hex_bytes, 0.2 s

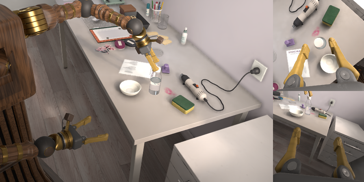R -92 766 722, 75 18 64, 65 0 -76, 100. L 146 693 1093, 53 85 -5, -10 0 -99, 60. Camera 865, 5 62 78, 100 -8 0

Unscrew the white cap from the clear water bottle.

80080080080080080000080180C8D28067F7800666
